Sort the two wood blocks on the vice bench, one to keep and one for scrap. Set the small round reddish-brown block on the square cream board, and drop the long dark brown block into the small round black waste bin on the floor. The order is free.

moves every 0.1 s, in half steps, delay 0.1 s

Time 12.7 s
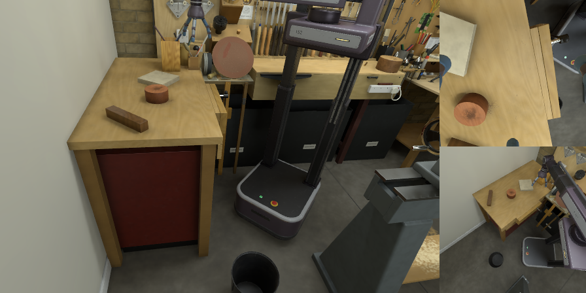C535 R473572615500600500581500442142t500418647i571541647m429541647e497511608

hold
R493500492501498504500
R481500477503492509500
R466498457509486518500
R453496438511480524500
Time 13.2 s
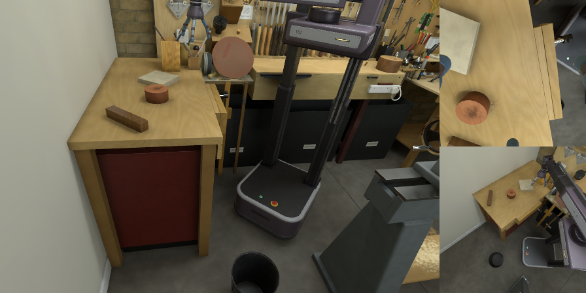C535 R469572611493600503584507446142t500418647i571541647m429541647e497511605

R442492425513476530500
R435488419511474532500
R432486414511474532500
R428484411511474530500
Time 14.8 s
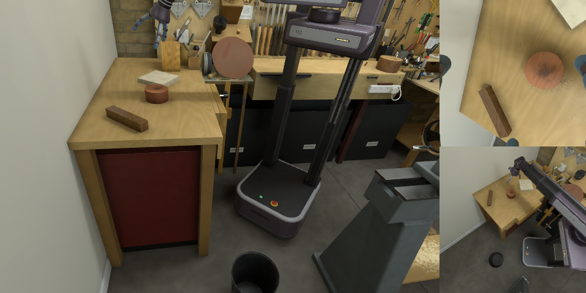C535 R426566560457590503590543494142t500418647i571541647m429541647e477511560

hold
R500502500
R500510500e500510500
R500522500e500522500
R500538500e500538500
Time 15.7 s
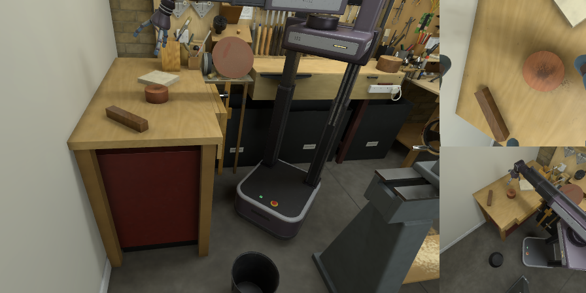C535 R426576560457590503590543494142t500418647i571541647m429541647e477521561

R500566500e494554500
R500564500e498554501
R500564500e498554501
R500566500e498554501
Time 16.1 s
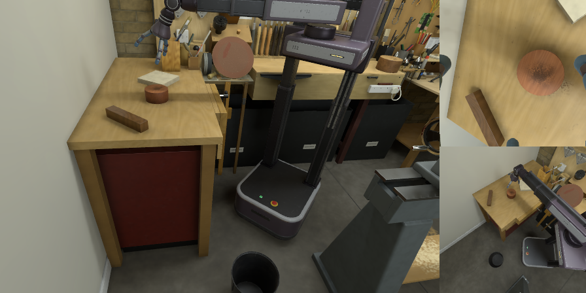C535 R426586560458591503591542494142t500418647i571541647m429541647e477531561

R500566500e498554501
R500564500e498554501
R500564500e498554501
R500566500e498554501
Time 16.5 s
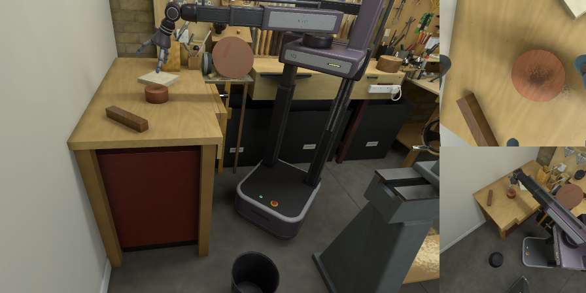C535 R426596560458591503591542494142t500418647i571541647m429541647e477541561

R500564500e498554501
R500566500e498554501
R500564500e500554500
R500562500e500554500
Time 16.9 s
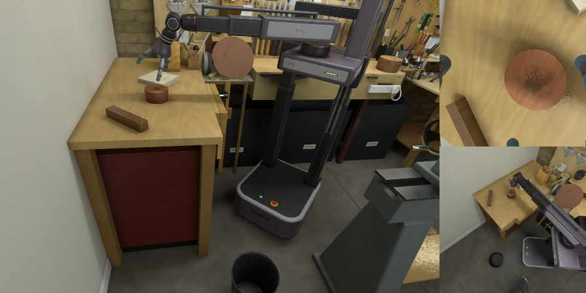C535 R426606560458591503591542494142t500418647i571541647m429541647e477551561

R499558498e504554499
R499548498e506552500
R500534500e506538500
R500518500e503518501
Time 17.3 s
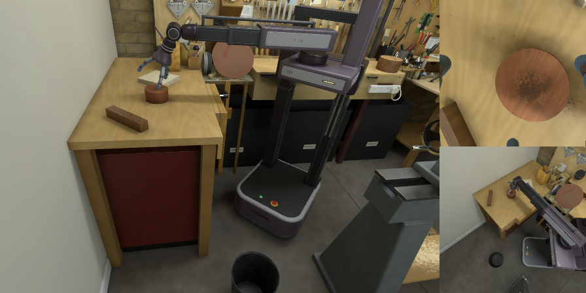C535 R426615560457590503590543494142t500418647i571541647m429541647e477560560

hold
hold
hold
R500502500
R500514500e500516500
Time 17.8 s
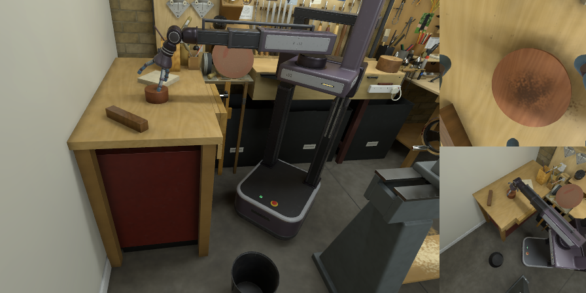C535 R426617560457590503590543494142t500418647i571541647m429541647e477561561

R500534500e500532500
R500554500e498548501
R500566500e494556502
R500570500e492556501
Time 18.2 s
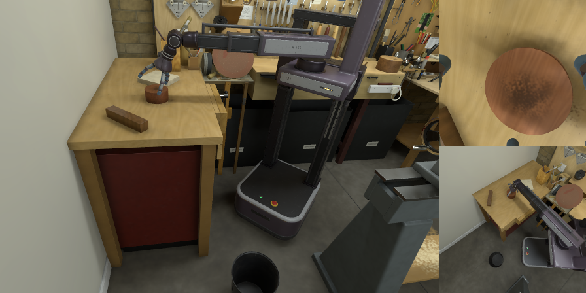C535 R426624560457590503590543494142t500418647i571541647m429541647e477568561

R500566500e494556502
R500558500e503554501
R500542500e508544499
hold
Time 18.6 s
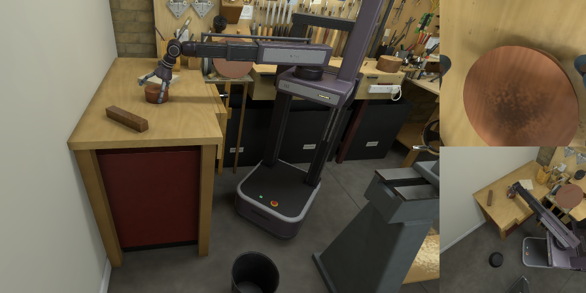C535 R426634560457590503590543494142t500418647i571541647m429541647e477578561

hold
hold
Rt500503500i498499500m502499500
Rt500505500i496498500m504498500
Ri496498500m504498500
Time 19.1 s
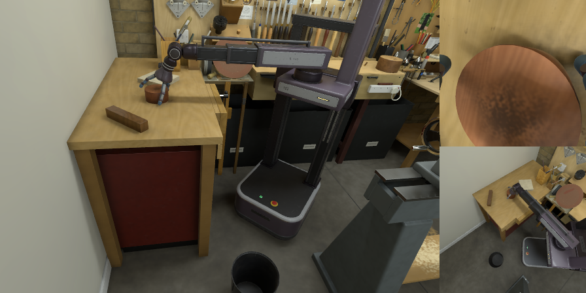C535 R426634560457590503590543494140t500422647i568539647m432539647e477579561

Rt500504500i496498500m504498500
Rt500503500i497498500m503498500
Rt500503500i497498500m503498500
Rt500503500i497498500m503498500
Rt500503500i497498500m503498500
Rt500503500i497498500m503498500
Rt500503500i497498500m503498500
Rt500503500i501501500m499501500
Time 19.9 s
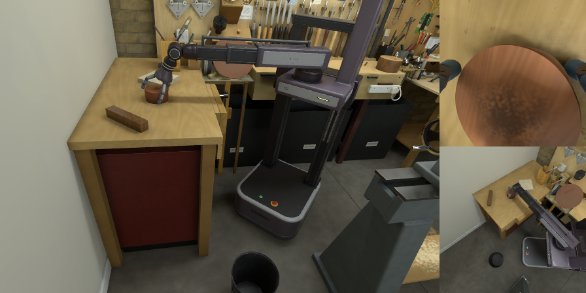C535 R426634560457590503590543494125t500431647i562536647m438535647e477579561

Rt500503500
Rt500501501i495497501m505497501
Rt500509502i484491502m516491502
Rt500517501i475486501m525486501
Rt500519501i474485501m526485501
hold
Ri474486501
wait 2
R500494500
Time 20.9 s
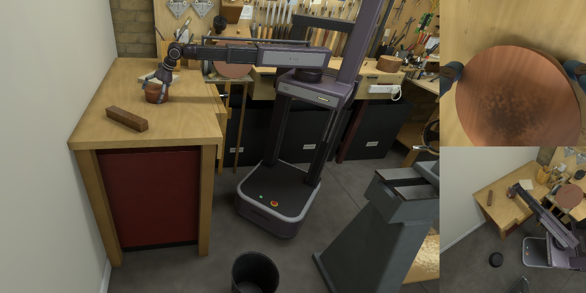C535 R426634560457590503590543494120t500433648i560534647m441534647e477579561

R500482500e502482499
R500462500e503466501
R502444499e504450501
R502432499e508444499
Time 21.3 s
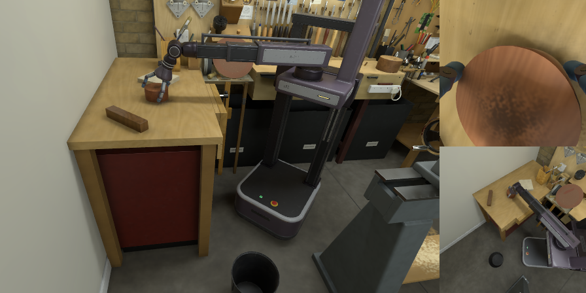C535 R426630560457590503590544494120t500433648i560534647m441534647e478574561

R502434499e506444500
R502444499e498444501
R500460500e494460502
R500480500e496480501
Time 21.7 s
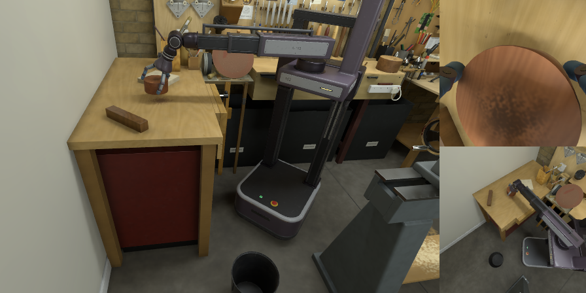C535 R426620560456590503590544494120t500433648i560534647m441534647e478564560

Re498498501
hold
hold
hold
R497496522499504503500
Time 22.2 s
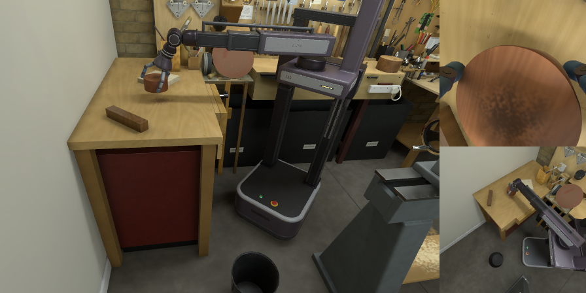C535 R426619560457590503590543494120t500433648i560534647m441534647e478564560

R494494549499508504500
R489492584501512508500
R487490606501514508500
R485490620501516508500
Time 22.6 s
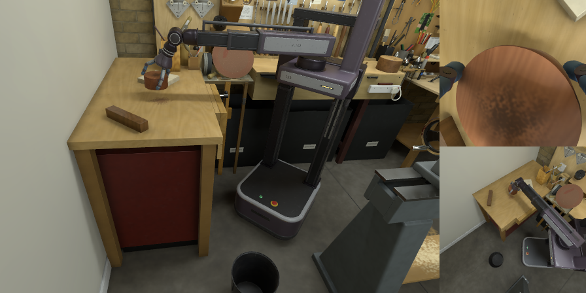C535 R424618572453588506588547489120t500434648i560535647m440534647e478564569

R484492624502518506500
R484494624501518504500
R484496622501518502500i475484501
R484500622500518500500
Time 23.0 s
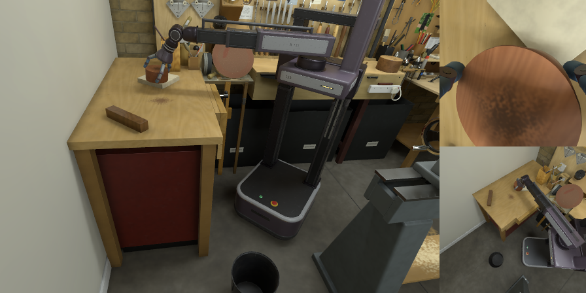C535 R421617594452587511584550480120t500434648i560534647m441534647e476564585

R481502621501518496500
R481506621499516492500
R482508619499516490500
R486508605497514492500
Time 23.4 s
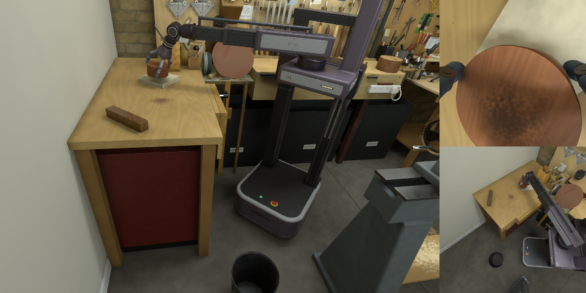C535 R418619618457589515584546470120t500434648i560534647m441534647e469564602

R489506582497512492500
R493502547
hold
hold
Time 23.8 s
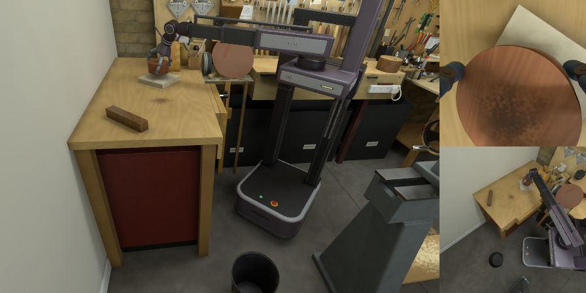C535 R416619627460590516583543466120t500434648i560534647m441534647e465564611

R502498499
hold
R500500500t500516501i474485501m525484501
R500510500e502512499
R502526499e502528499
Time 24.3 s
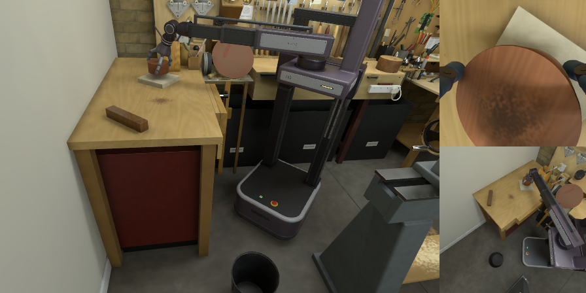C535 R416619627460590516584543466120t500433648i560534647m440534647e465564611

R502542499e502544499
R502544499e502548499
R500534500e502538499
Re500520500
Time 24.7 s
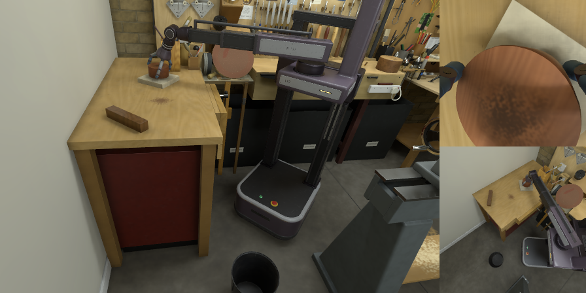C535 R416627627460590516583543466120t500433648i560534647m440534647e465571611

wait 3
R502500499
hold
R500502500t500510501i484492502m516491502
Rt500502500i497499500m503499500
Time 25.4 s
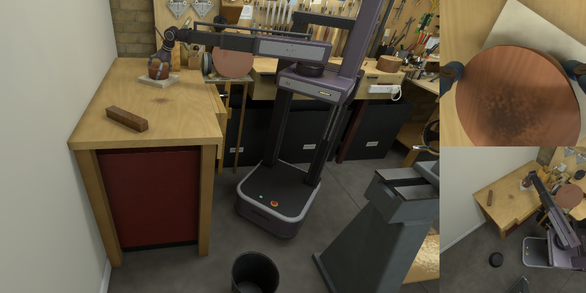C535 R416627627460590516584543466120t500433647i560534647m440533647e465572611

Rt500499500i501500500m499500500
Rt500499500i501501500m499501500
Rt500499501i502501501m499501501
Rt500499501i502501501m498502501
Rt500492500i506504500m494504500
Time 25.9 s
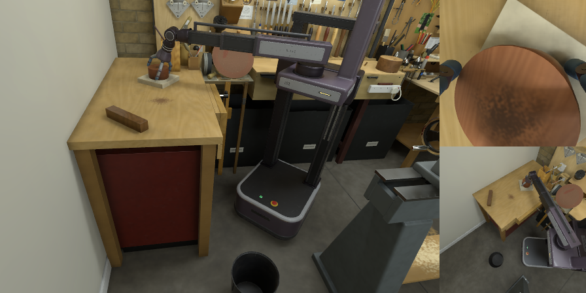C535 R416628627460590516584543466127t500429648i563535647m437535647e465572611

Rt500489499i508505499m492505499
Rm494504499
Ri503503500m497503500
hold
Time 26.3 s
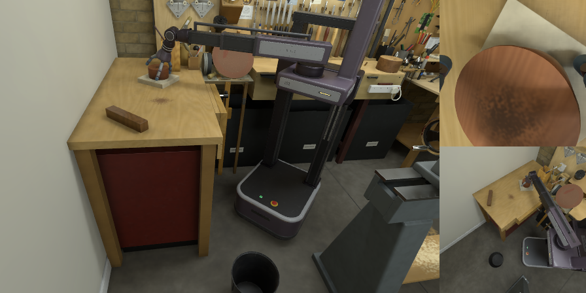C535 R416628627460590516583543466142t500418647i571541647m429541647e465572611

Rm500501500
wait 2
R502496499
R502486499e502486499
R500468500e502468499
R500450500e502454499
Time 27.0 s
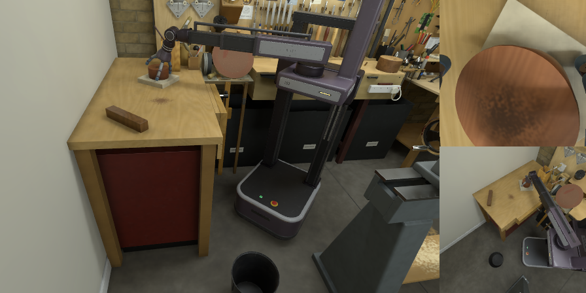C535 R417626627460590516583543466142t500418647i571541647m429541647e465570611

R500436500e506446498
R500430500e509444497
R500432500e506444498
R500440500e500446500
